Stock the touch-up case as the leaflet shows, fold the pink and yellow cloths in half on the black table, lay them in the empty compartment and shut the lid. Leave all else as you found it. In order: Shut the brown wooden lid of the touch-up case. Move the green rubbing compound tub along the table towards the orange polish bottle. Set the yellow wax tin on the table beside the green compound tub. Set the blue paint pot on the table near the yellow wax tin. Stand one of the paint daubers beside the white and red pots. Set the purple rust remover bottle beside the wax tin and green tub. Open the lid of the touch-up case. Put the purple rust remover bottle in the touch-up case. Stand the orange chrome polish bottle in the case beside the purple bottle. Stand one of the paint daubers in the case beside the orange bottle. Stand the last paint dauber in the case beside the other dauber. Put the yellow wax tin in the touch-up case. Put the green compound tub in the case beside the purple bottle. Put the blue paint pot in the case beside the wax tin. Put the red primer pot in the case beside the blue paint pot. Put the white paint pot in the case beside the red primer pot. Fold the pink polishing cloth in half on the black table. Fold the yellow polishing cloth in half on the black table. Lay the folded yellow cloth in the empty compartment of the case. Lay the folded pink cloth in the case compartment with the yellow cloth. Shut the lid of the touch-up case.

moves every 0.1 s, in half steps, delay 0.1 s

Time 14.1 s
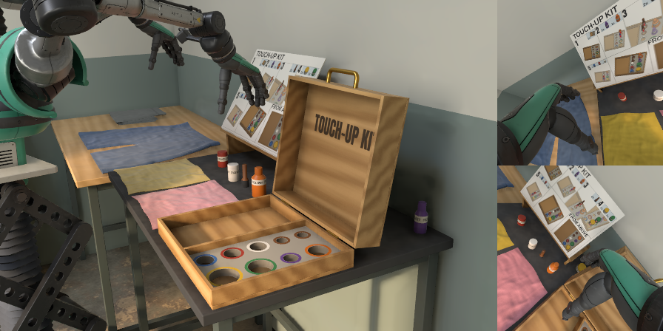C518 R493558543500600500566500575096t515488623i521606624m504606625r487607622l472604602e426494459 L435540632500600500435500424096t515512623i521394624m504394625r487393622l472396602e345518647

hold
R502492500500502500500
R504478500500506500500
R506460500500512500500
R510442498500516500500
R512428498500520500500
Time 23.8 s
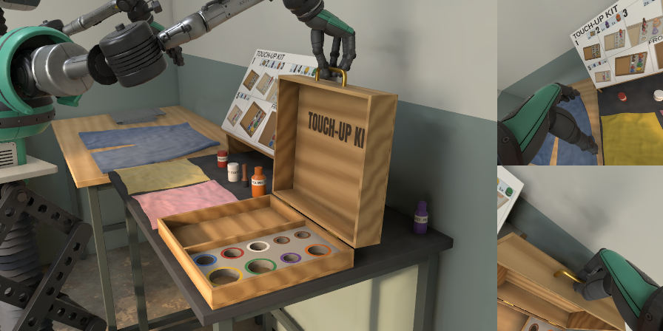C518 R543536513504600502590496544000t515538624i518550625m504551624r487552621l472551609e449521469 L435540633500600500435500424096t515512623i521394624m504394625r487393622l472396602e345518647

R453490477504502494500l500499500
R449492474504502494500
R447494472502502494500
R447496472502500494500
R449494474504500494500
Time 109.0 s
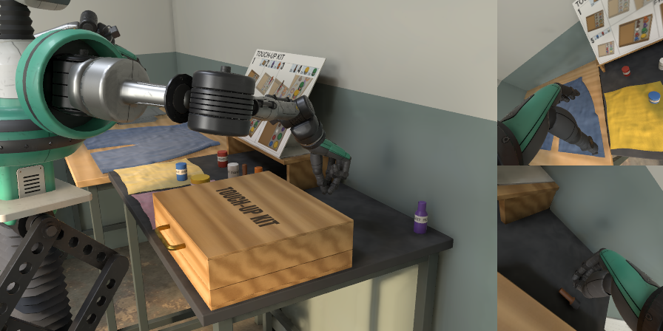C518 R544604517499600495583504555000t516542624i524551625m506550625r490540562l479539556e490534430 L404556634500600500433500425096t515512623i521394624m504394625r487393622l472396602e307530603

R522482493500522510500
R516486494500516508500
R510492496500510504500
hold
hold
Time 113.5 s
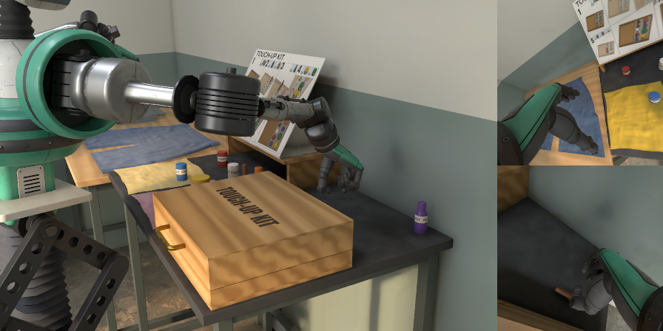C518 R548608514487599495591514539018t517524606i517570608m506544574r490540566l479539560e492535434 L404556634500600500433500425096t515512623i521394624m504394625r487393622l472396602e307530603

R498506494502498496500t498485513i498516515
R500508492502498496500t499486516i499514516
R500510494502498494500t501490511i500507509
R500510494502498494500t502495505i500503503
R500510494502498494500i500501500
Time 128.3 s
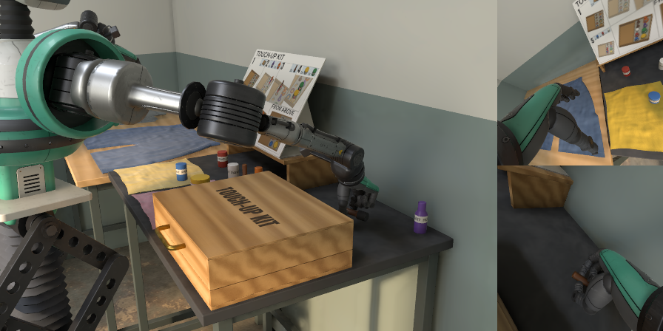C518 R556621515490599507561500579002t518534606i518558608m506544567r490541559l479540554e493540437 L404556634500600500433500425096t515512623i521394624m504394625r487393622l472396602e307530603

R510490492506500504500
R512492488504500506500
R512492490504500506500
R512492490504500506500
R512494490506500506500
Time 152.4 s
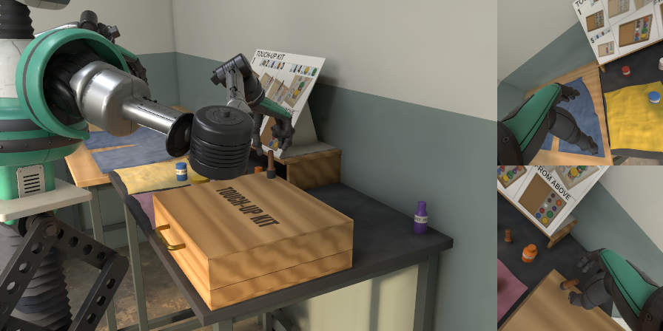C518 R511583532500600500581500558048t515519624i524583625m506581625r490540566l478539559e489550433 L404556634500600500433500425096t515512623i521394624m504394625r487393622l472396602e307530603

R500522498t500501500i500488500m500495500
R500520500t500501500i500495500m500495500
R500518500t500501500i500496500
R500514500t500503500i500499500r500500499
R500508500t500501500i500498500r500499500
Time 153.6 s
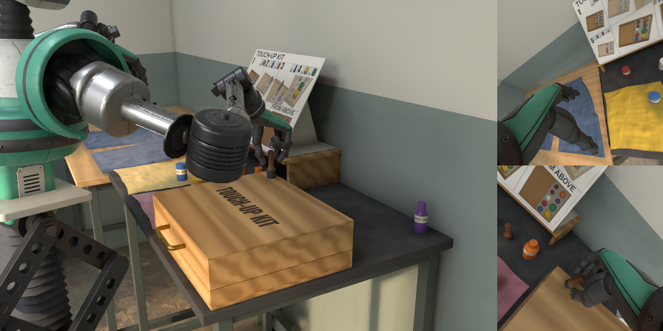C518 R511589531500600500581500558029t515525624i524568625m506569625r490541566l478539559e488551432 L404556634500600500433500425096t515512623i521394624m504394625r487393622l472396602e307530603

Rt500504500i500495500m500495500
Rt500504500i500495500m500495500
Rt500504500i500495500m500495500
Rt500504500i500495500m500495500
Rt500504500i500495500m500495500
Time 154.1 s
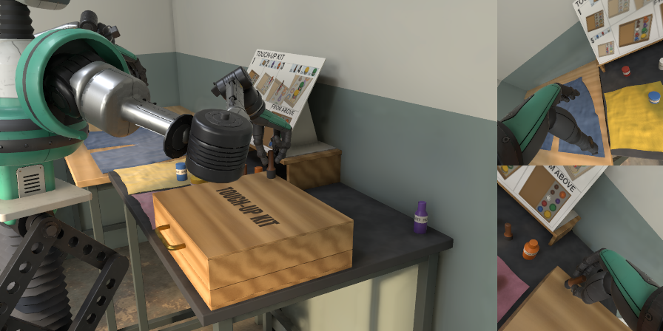C518 R511589531500600500581500558013t515532624i524560626m506560625r490540566l478539559e488551432 L404556634500600500433500425096t515512623i521394624m504394625r487393622l472396602e307530603

Rt500504500i500494500m500495500
Rt500499500i500499500m500497500
Rt500505499i499498499m500499499
Rt501510497i499497498m500498498r500500497l501500497
Rt501511497i499496498
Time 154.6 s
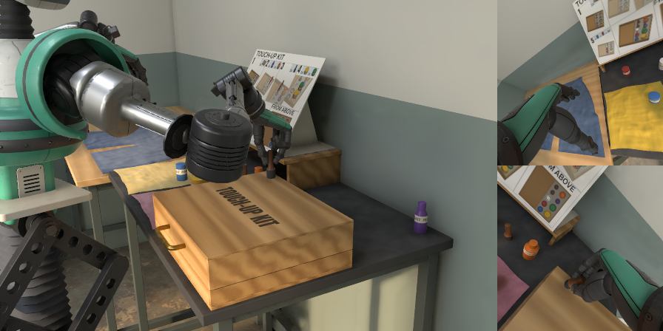C518 R511589531500600500581500558008t515533625i524556626m506556626r490540566l478539559e488551432 L404556634500600500433500425096t515512623i521394624m504394625r487393622l472396602e307530603

Ri499494498m500495498r500500497
Rr500500497l501501498
Rl501501498
Rr500500497l500500498
Rr500500497l500500498
hold
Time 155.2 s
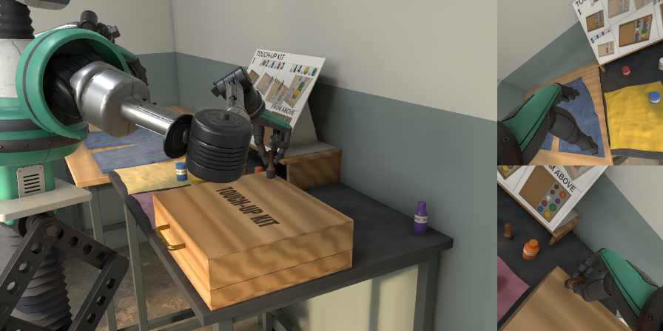C518 R511589531500600500581500558006t515535624i524556626m506556625r490540560l479540554e488551432 L404556634500600500433500425096t515512623i521394624m504394625r487393622l472396602e307530603

Rr500501498l500501498
R500490498
R498478500
R496474506500498498500r500501499l500501499
R490478514
R479482529
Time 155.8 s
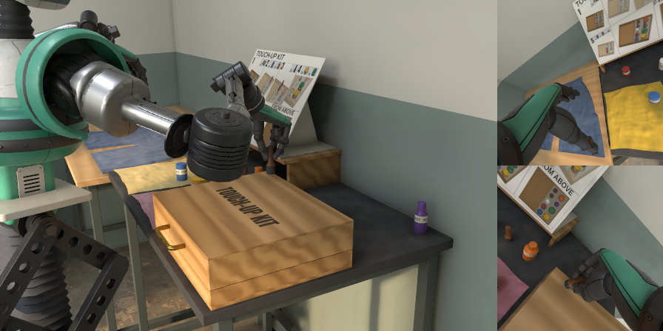C518 R511586532500600500581500559006t515535624i524556626m506556625r490541558l478541552e488551432 L404556634500600500433500425096t515512623i521394624m504394625r487393622l472396602e307530603

R469486549r499501499
R458492567500498500500
R452496575
R454496573
R456496567502498500500
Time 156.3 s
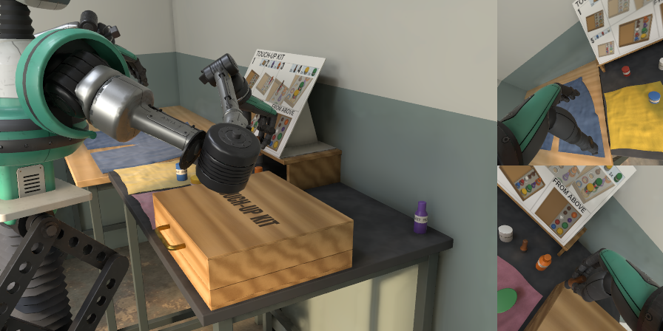C518 R502583545500600500580500560006t515535624i524556626m506556625r490542556l478542551e490562449 L404556634500600500433500425096t515512623i521394624m504394625r487393622l472396602e307530603

R458498563
R460500563
R462502563500498500500
R462502565
R464504565
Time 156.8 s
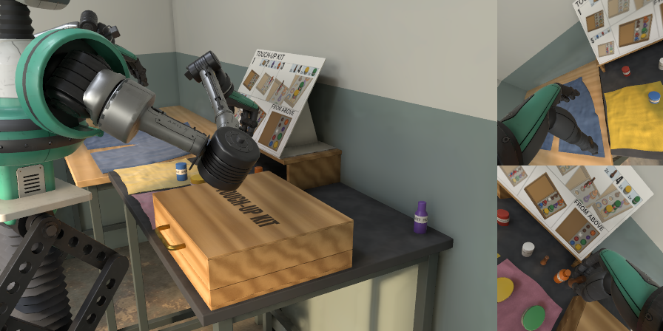C518 R491582562500600500579500561006t515535624i524556626m506556625r490542556l478542551e489568470 L404556634500600500433500425096t515512623i521394624m504394625r487393622l472396602e307530603

R464506565502498500500
R468510565
R470512565500496500500e484496560
R472514567
R472516567
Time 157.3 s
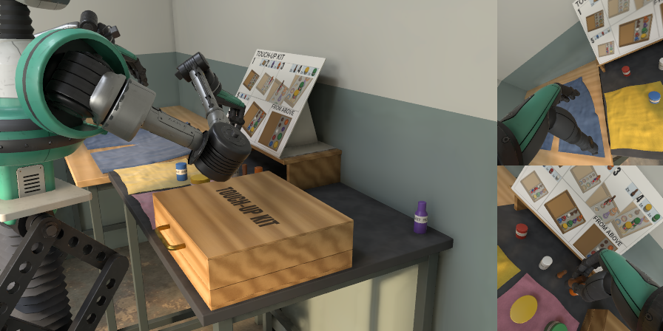C518 R483585579500600500578500562006t515535624i524556626m506556625r490542556l478542551e485569487 L404556634500600500433500425096t515512623i521394624m504394625r487393622l472396602e307530603

R472516567502498500500
R474516567
R474518569502496500500
R472520569
R474526567
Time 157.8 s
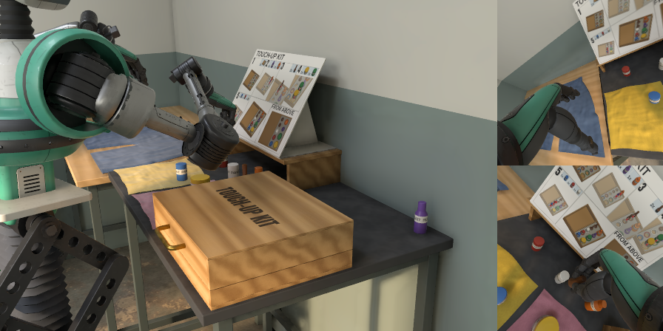C518 R476589597500600500577500564006t515535624i524556626m506556625r490542556l478542551e478568502 L404556634500600500433500425096t515512623i521394624m504394625r487393622l472396602e307530603

R478530563502498500500
R484536552
R489542540
R495550530
R499556520e486504508
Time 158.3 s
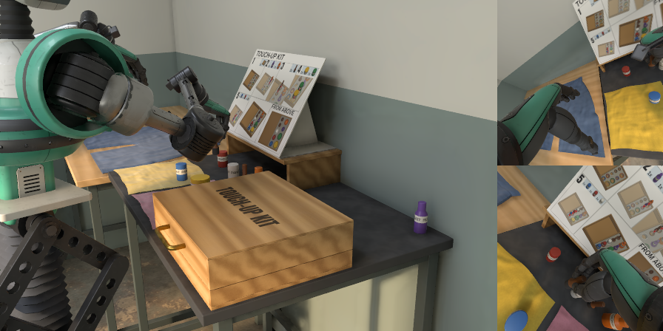C518 R470598612500600500576500565006t515535624i524556626m506556625r490542556l478542551e469567513 L404556634500600500433500425096t515512623i521394624m504394625r487393622l472396602e307530603

R502556514500498500500e490506502
R504550510
R502540506
R502526504
hold
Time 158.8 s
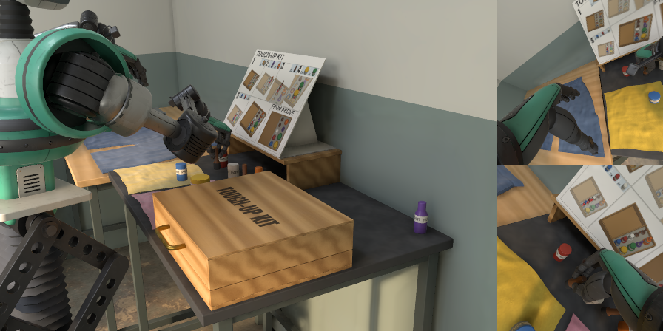C518 R471611615500600500575500566006t515535624i524556626m506556625r490542556l478542551e466569514 L404556634500600500433500425096t515512623i521394624m504394625r487393622l472396602e307530603

hold
hold
hold
R500500500
R500502500
R500506500500502500500
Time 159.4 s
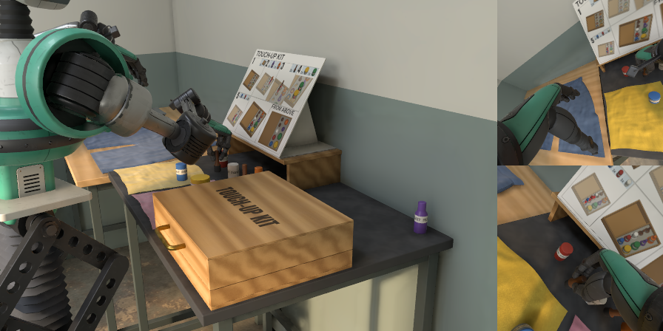C518 R471612616500600500575500566006t515535624i524556626m506556625r490542556l478542551e465569514 L404556634500600500433500425096t515512623i521394624m504394625r487393622l472396602e307530603

R500506500
R500506500
R502506500
R502508500
R500506500
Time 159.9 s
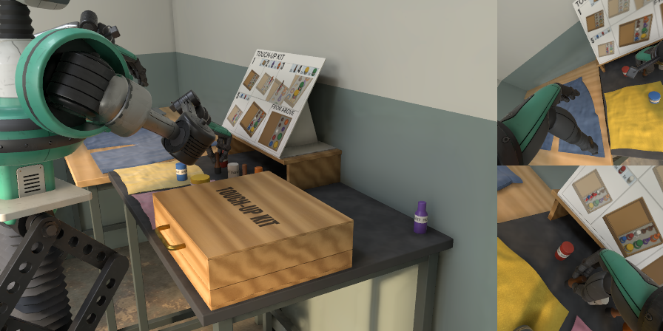C518 R471614616500600500576500565006t515535624i524556626m506556625r490542556l478542551e465569514 L404556634500600500433500425096t515512623i521394624m504394625r487393622l472396602e307530603

R500506500
R500506500
R500506498
R500498498
hold
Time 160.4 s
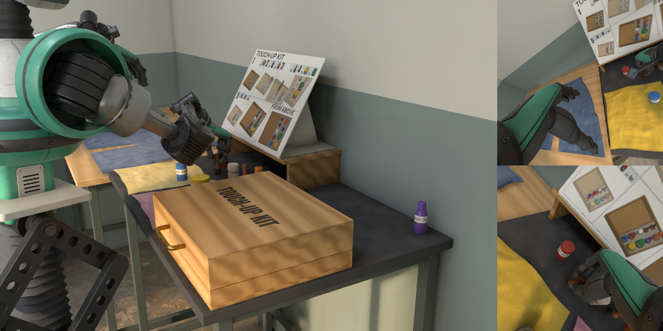C518 R471615616500600500576499565005t515535624i524556625m506556625r490542556l478542551e465570514 L404556634500600500433500425096t515512623i521394624m504394625r487393622l472396602e307530603

hold
R500500500
hold
hold
Rt501506498i499497499m500497499
Rt500501500i500499500m500499500
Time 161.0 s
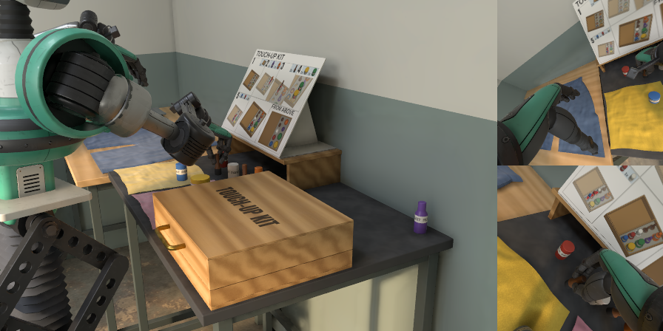C518 R471615616500600500576500565005t515535624i524556626m506556625r490542556l478542551e465570514 L404556634500600500433500425096t515512623i521394624m504394625r487393622l472396602e307530603

Rt500499500i500501500m500501500
Rt500499500i500501500m500502500
Rt500498500i500502500m500502500
Rt500497500i500503500m500503500
Rt500493500i500509500m500508500r500499502l500499501
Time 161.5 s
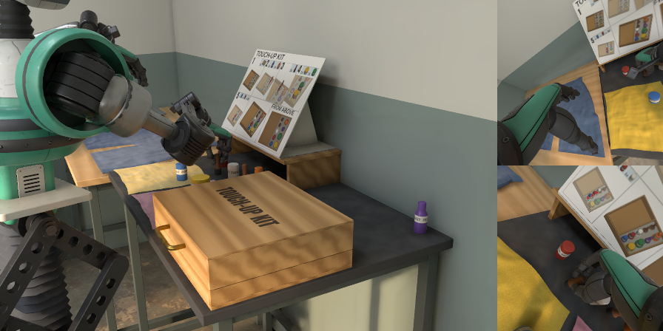C518 R471615616500600500576500565010t515533625i524558626m506558626r490542556l478542551e465570514 L404556634500600500433500425096t515512623i521394624m504394625r487393622l472396602e307530603

Rt500489500i500513500m500513500r500499504l501497503
Rt500489500i500513500m500513500l501498505
Rr500499506
Rl500500502
Rr500500504l500500502
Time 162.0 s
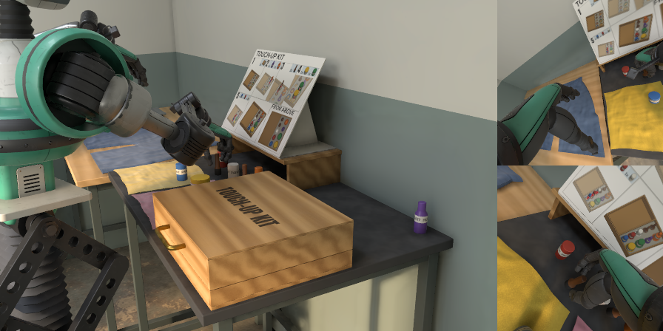C518 R471615616500600500576500565038t515520625i524574626m506574626r490540563l479539556e465570514 L404556634500600500433500425096t515512623i521394624m504394625r487393622l472396602e307530603

Rr500500502
Rr500500502l500500502
hold
Rl501500502
Rl501500501
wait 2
R498486498t500497500i500504500m500504500
R498470498t500496500
R498452496
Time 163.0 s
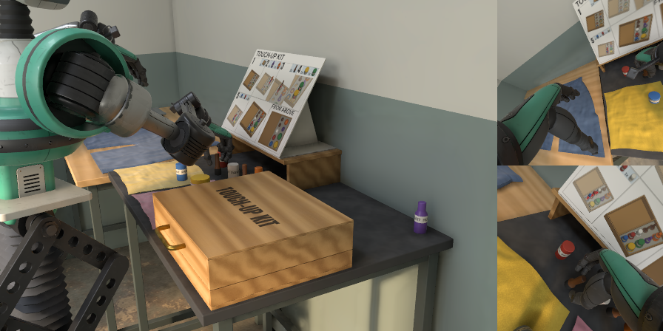C518 R471614616500600500576500565041t515519625i524575626m506575626r490540566l479539560e465570514 L404556634500600500433500425096t515512623i521394624m504394625r487393622l472396602e307530603

R498442492
R505440478504504498500
R513444460508506496500
R526456437512510496500
R534464423514512496500e548520425
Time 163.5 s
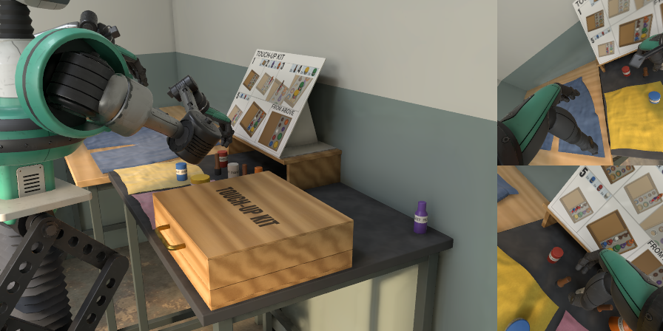C518 R472601612502600503577497563047t515515625i524578626m506578626r490540566l479539560e469569511 L404556634500600500433500425096t515512623i521394624m504394625r487393622l472396602e307530603

R539472415516512494500e548520417
R539474415516512494500e541516413
R539478415516512494500e535514413
R538476417516514494500
R538480417516514494500
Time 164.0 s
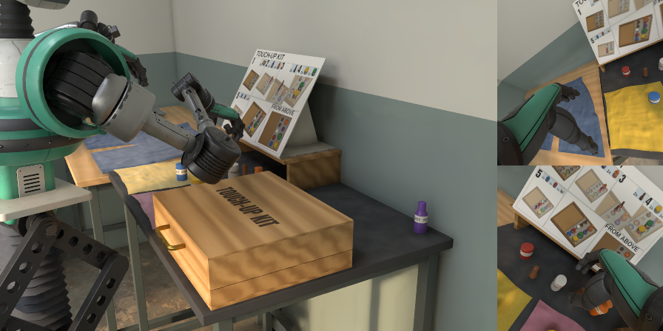C518 R481593591507598518583484554047t515515625i524578626m506578626r490540566l479539560e480573490 L404556634500600500433500425096t515512623i521394624m504394625r487393622l472396602e307530603

R540480419516514494500
R546484421514514496500
R552486426510516498500e516486420
R558490432506520502500e516482432
R564494436504524504500e512482442
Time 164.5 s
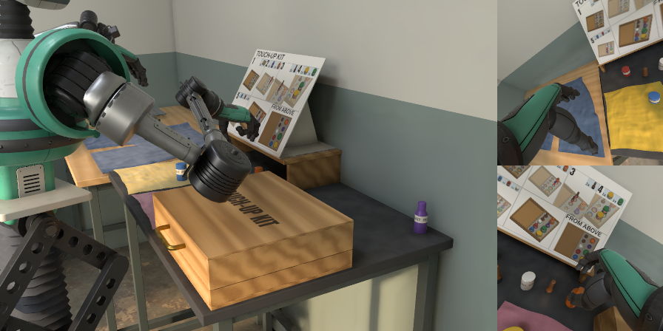C518 R493588571514595529588475540047t515515625i524578626m506578626r490540566l479539560e485573468 L404556634500600500433500425096t515512623i521394624m504394625r487393622l472396602e307530603

R566498438502524504500e508482446
R568498440502524504500e506480448
R568498440502524504500e505478450
R570498440504524504500
R570498440504524504500
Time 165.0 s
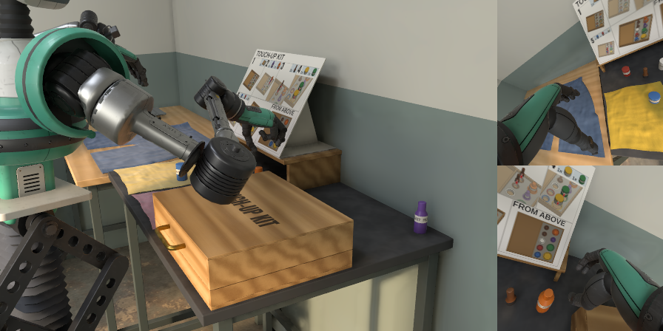C518 R510587555517594529595477519047t515515625i524578626m506578626r490540566l479539560e488568453 L404556634500600500433500425096t515512623i521394624m504394625r487393622l472396602e307530603

R570498440502524504500
R570498440502524504500
R568498440502524504500
R568498438502526504500e503470466
R568496440504524504500
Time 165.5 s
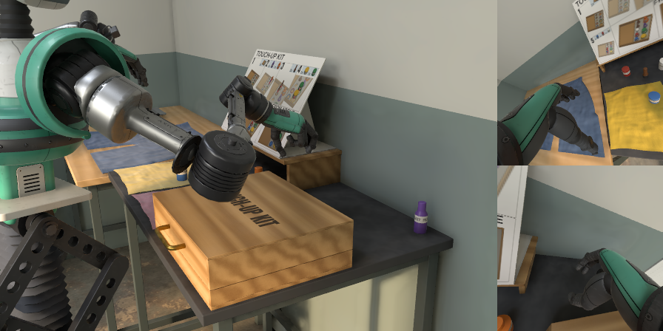C518 R528587540519594528598481498047t515515625i524578626m506578626r490540566l479539560e488562442 L404556634500600500433500425096t515512623i521394624m504394625r487393622l472396602e307530603

R570496440504524504500
R570498440502524504500
R570500442502524504500
R570502444502524504500
R572508448504526504500
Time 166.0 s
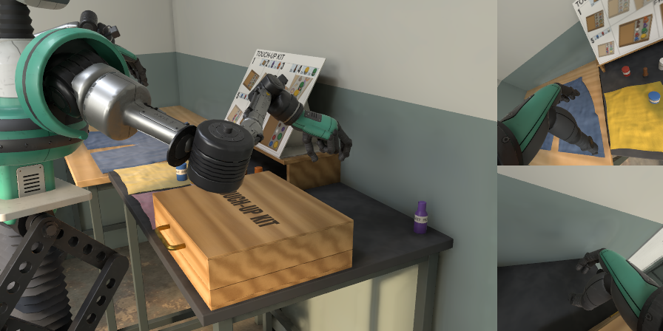C518 R546587524521594526596485476047t515515625i524578626m506578626r490540566l479539560e488556436 L404556634500600500433500425096t515512623i521394624m504394625r487393622l472396602e307530603

R573516454504526504500
R577522460506528504500
R579526464506528504500e507516530
R579530468506528504500e509516538
R579530470506528504500
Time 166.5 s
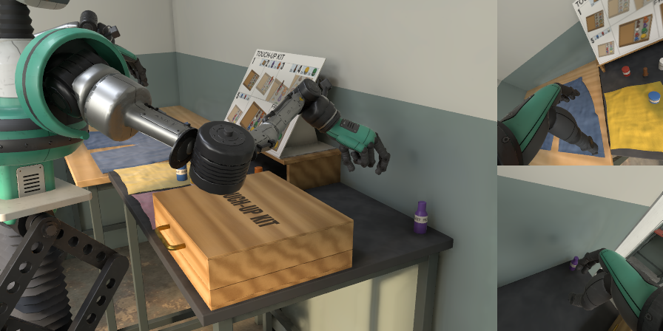C518 R566591512522594525588491454047t515515625i524578626m506578626r490540566l479539560e489558439 L404556634500600500433500425096t515512623i521394624m504394625r487393622l472396602e307530603

R579532470506528504500
R579532470506528504500
R571528474506526504500
R561524478504522502500
R544518485502516502500
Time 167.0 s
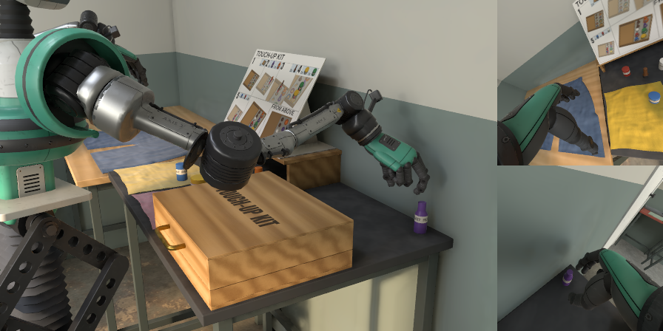C518 R586599505524594524575499434047t515515625i524578626m506578626r490540566l479539560e491561453 L404556634500600500433500425096t515512623i521394624m504394625r487393622l472396602e307530603

R528510491502510500500
R514502494
R504500498
hold
hold
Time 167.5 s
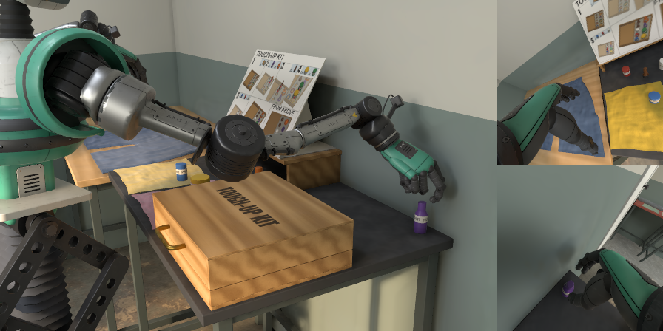C518 R593602502525594524569500428047t515515625i524578626m506578626r490540566l479539560e493560460 L404556634500600500433500425096t515512623i521394624m504394625r487393622l472396602e307530603

hold
R500504500
R500508500
R500510502
R502510502
R502512502
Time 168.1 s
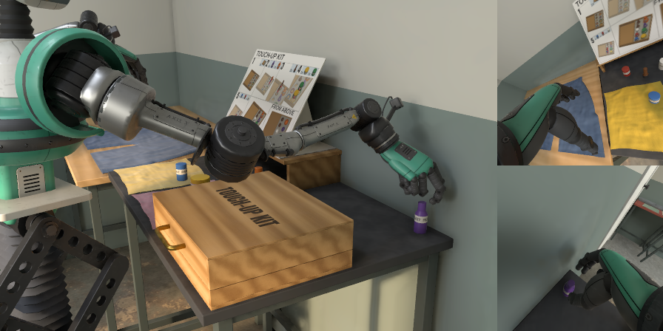C518 R593603502525594524569500428047t515515625i524578626m506578626r490540566l479539560e493561461 L404556634500600500433500425096t515512623i521394624m504394625r487393622l472396602e307530603

R500512500
R500512502
R502510502
R502510502
R502512500
